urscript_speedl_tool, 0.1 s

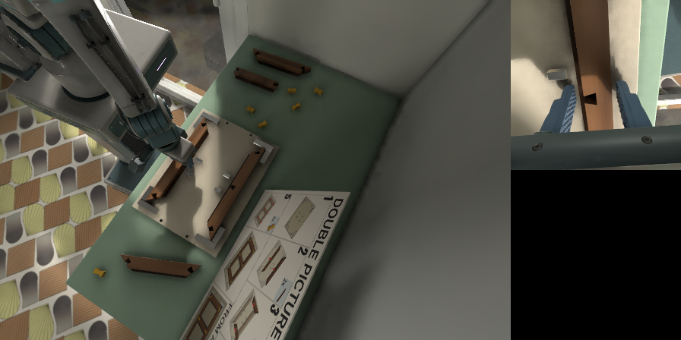R -204 653 260, 0 100 0, -88 0 48, 43. Base. Camera 1522, -1 94 33, 100 1 0

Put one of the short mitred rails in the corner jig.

speedl(in_tool([0.041, -0.022, -0.083, 0.00, 0.00, 0.22]), a=5)
rq_move(129)
set_base([0.000, 0.000, 0.00])
